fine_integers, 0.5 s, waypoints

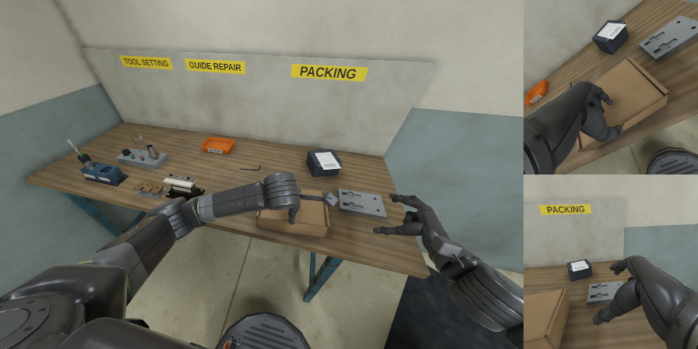R 432 -249 152, 57 51 -64, 82 -42 39, 96, tips 15 -11 123, 23 101 126, 6 98 125, -10 40 66, -21 39 60. L 420 2 84, -6 -11 -99, -100 1 6, 31, tips 15 -14 124, 15 -78 125, 6 -44 74, -10 -40 66, -21 -39 60. Base. Head 14 42. Camera 81 19 562, 70 18 -69, 24 -97 -1
43189,-24888,15200,-22347,-16408,-12871,9589,1534,-1137,12326,2263,10119,12572,564,9786,12547,-961,3984,6591,-2143,3905,5977,42028,176,8394,21320,-21465,526,3123,1486,-1444,12425,1500,-7776,12521,630,-4359,7443,-995,-4042,6595,-2137,-3922,5957,0,0,0,2430,7348

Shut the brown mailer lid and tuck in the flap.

45162,-24031,15102,-21876,-17153,-12699,7782,1529,213,12409,2331,9265,12490,660,9139,12504,-964,3973,6576,-2158,3951,5941,42197,257,9608,21278,-21408,331,1628,1488,-2670,12425,1502,-6599,12587,630,-4315,7380,-1001,-4040,6598,-2108,-3927,5970,7,-12,0,2432,7347
